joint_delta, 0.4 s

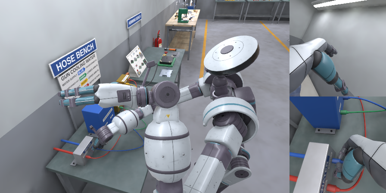R joints 81 -4 -71 62 29 -94 173, 843 196 45, 55 36 -75, -11 -86 -50, 1, tips 24 42 133, 27 73 135, 9 55 80. L joints 71 65 8 130 33 -92 94, 568 493 755, 95 -16 -28, -27 -87 -41, 119, tips 21 14 152, 30 -130 154, 6 -130 154. Torso joints 508. Base. Camera 255 886 1058, 23 -79 -57, -97 -26 -4

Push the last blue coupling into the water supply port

R499501500502499499500501t500499500i500501500m500500500 L499500500500500501500500 B500500500
